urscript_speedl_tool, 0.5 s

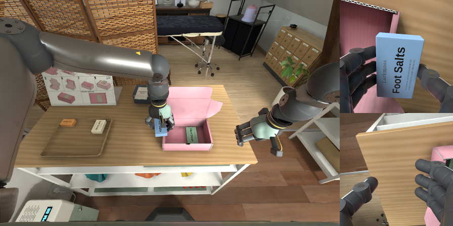R 309 456 268, 0 98 18, -100 -1 3, 53, tips 0 -36 145, 23 34 146, 0 34 146, -23 34 146. L -44 514 370, -1 100 0, -99 -1 -14, 50, tips 0 35 145, 23 -32 147, 0 -33 147, -23 -33 146. Base. Head 0 49. Camera 1489, 0 75 66, 100 0 0

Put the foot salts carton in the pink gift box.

speedl(in_tool([0.000, -0.001, 0.000, 0.00, 0.00, 0.00]), a=5) # right
rq_move(149) # right
set_thumb([0.000, 0.000, 0.000]) # right
set_index([0.000, 0.000, 0.000]) # right
set_middle([0.000, 0.000, 0.000]) # right
set_ring([0.000, 0.000, 0.000]) # right
speedl(in_tool([0.005, -0.155, 0.091, 0.02, 0.00, 0.23]), a=5) # left
rq_move(184) # left
set_thumb([0.000, 0.000, 0.000]) # left
set_index([0.000, 0.000, 0.000]) # left
set_middle([0.000, 0.000, 0.000]) # left
set_ring([0.000, 0.000, 0.000]) # left
set_base([0.000, 0.000, 0.000])
set_head([0.00, 0.00])
